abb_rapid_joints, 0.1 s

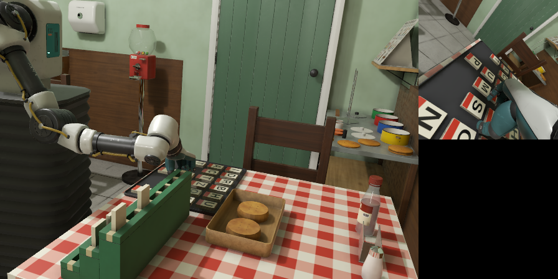R joints 33 14 60 -130 82 91, 551 -157 32, 12 0 -99, 22 97 3, 31, tips 15 15 125, 15 79 126, 7 43 74, -10 40 66, -21 39 60. Torso joints 340. Base. Camera 722 -1199 498, -8 95 -29, 99 10 7
MoveAbsJ [33.4,14.4,59.6,-129.8,82.2,91.2], vmax, fine, tool0;
g_MoveTo 30.9;
Set_thumb [15.3,15.1,124.7];
Set_index [14.5,78.8,125.7];
Set_middle [6.7,43.2,73.7];
Set_ring [-9.9,40.1,65.9];
Set_little [-21.1,38.8,59.9];
Set_torso [340.0];
Set_base [0.0,0.0,0.0];

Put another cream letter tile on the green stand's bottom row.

MoveAbsJ [33.1,14.1,58.1,-129.8,81.0,90.0], vmax, fine, tool0;
g_MoveTo 23.8;
Set_thumb [15.3,20.1,124.8];
Set_index [15.5,72.8,125.7];
Set_middle [6.7,43.1,73.7];
Set_ring [-9.9,40.6,65.4];
Set_little [-20.9,39.3,59.7];
Set_base [0.1,0.1,0.0];
